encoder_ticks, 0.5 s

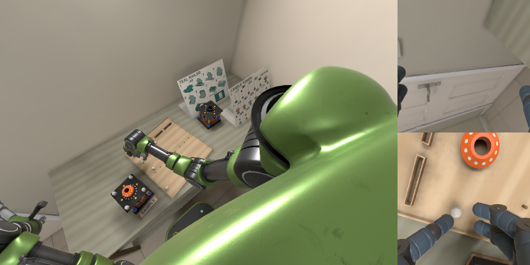R joints -22 18 77 11 -62 160, 582 -2 73, -7 -6 -100, -76 -64 9, 22, tips 0 -20 145, 12 19 147, -12 19 147. L joints 25 0 130 0 -109 0, 524 428 301, 80 37 -47, -43 -20 -88, 126, tips 0 75 145, 12 -74 147, -12 -74 147. Torso joints 689. Base. Head -40 57. Camera 87 -43 901, 42 -34 -84, -64 -77 0
1798,2255,2930,2177,1337,3865,22,0,-20,145,12,19,147,-12,19,147,2335,2050,3531,2051,812,2043,126,0,75,145,12,-74,147,-12,-74,147,689,0,0,2048,1598,2700

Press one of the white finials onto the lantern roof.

1775,2271,2884,2169,1369,3878,22,0,-20,145,12,19,147,-12,19,147,2335,2049,3531,2052,812,2042,126,0,75,145,12,-74,147,-12,-74,147,689,0,0,2048,1600,2698
